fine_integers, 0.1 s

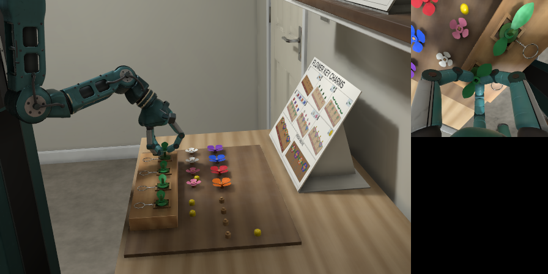R 294 177 60, 11 -4 -99, -94 -32 -9, 8, tips 0 -21 136, 8 5 137, -6 4 137. Base. Camera 707 -1031 592, -21 91 -36, 98 21 -5
29391,17676,6006,-25193,18062,-1737,815,0,-2073,13645,795,459,13742,-625,361,13730,0,0,0

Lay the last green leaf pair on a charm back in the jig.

29396,17676,5411,-25192,18070,-1730,0,0,-1735,13439,148,311,13377,-123,260,13426,3,0,0
